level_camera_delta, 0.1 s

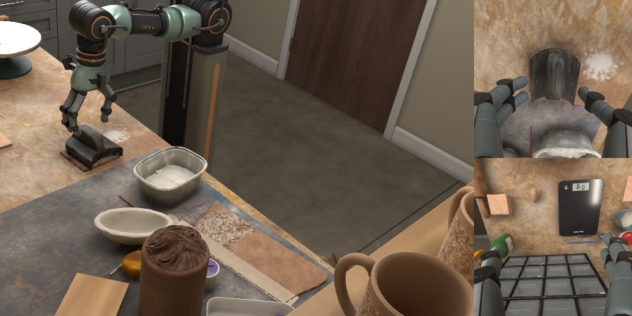R -749 484 1279, 0 100 0, 69 0 -72, 126, tips 0 -75 146, 12 74 147, -12 74 147. L -236 700 1119, -2 100 -3, 63 3 78, 67, tips 0 43 145, 12 -41 147, -12 -41 147. Camera 786, 8 56 83, 99 -14 0

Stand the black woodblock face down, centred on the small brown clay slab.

R500500500500500500500 L500468500500500500503t500501500i500499500m500499500
